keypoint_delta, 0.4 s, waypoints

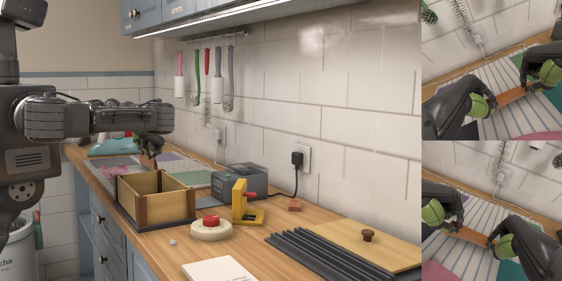R -229 325 1547, -15 94 30, 90 0 43, 0, tips 15 40 123, 16 55 125, 7 45 63, -10 43 57, -22 42 51. L -270 324 1632, 14 94 -30, -90 -1 -43, 0, tips 16 -39 124, 16 -55 124, 6 -45 63, -10 -43 56, -22 -41 51. Base. Camera 406, 0 17 99, 100 1 0

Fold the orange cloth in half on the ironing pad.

R477522489500500500500500500t500504499i501496499m500499499r500500500l500500500 L476521488500500500500500500t500495498i501505499m500500500r500500500l501501500 B500500500
